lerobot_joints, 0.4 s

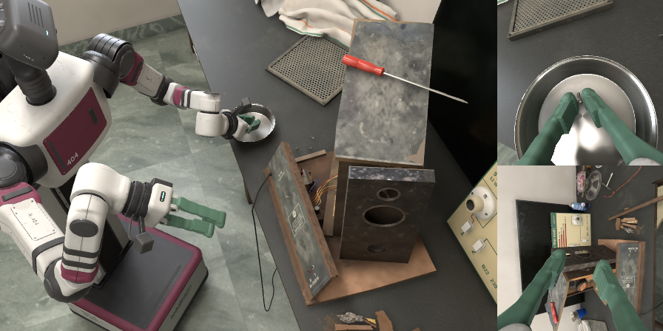R joints 75 38 90 -131 100 -75, 581 -141 480, 80 34 -50, -50 -11 -86, 38. L joints -4 28 128 159 110 67, 342 408 36, 21 73 -65, 96 -29 -2, 7. Torso joints 697. Camera 933 -522 1349, -33 48 -81, 88 46 -8
{"right_j1.pos": 75.5, "right_j2.pos": 38.0, "right_j3.pos": 89.9, "right_j4.pos": -130.8, "right_j5.pos": 99.5, "right_j6.pos": -75.2, "right_grip.pos": 38, "left_j1.pos": -4.2, "left_j2.pos": 27.9, "left_j3.pos": 127.9, "left_j4.pos": 158.5, "left_j5.pos": 109.6, "left_j6.pos": 66.9, "left_grip.pos": 7, "t1.pos": 697.0}

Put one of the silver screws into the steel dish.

{"right_j1.pos": 75.5, "right_j2.pos": 38.0, "right_j3.pos": 89.9, "right_j4.pos": -130.8, "right_j5.pos": 99.5, "right_j6.pos": -75.2, "right_grip.pos": 38, "left_j1.pos": -4.1, "left_j2.pos": 28.2, "left_j3.pos": 127.9, "left_j4.pos": 159.2, "left_j5.pos": 109.7, "left_j6.pos": 67.1, "left_grip.pos": 22, "t1.pos": 697.0}
